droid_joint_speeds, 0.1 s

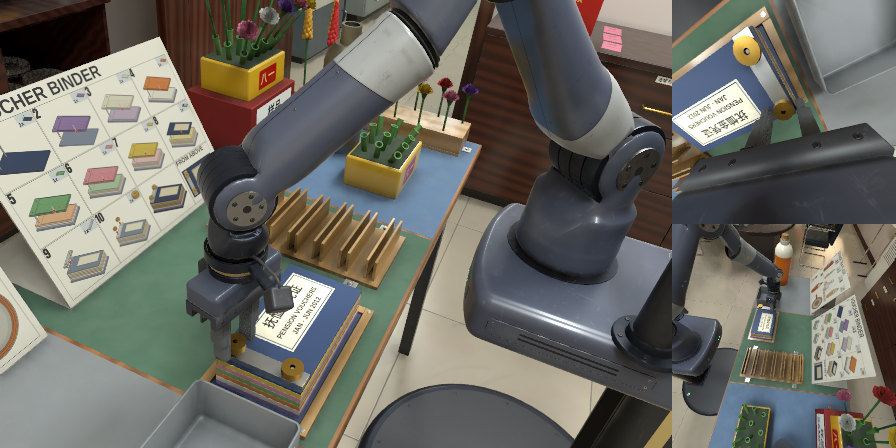R joints -46 52 79 -1 49 57, 412 362 85, 0 -1 -100, 18 98 -1, 35. Torso joints 509. Base. Camera 158 784 621, 26 -77 -58, -91 -40 11

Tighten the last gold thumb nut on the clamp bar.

[0.00, 0.00, 0.00, -0.02, 0.00, -2.03, 0.68, 0.000, 0.000, 0.000, 0.00]
